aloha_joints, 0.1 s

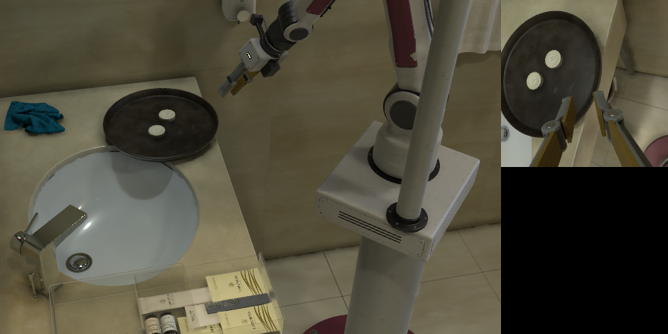R joints -1 11 141 -44 -7 -112, 477 31 926, 54 9 -83, -28 -92 -29, 25. Camera -396 1473 2131, 37 -66 -65, -86 -51 4
[-0.016, 0.195, 2.454, -0.770, -0.122, -1.959, 0.18]

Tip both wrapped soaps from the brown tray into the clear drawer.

[0.019, 0.217, 2.451, -0.767, -0.169, -1.975, 0.13]
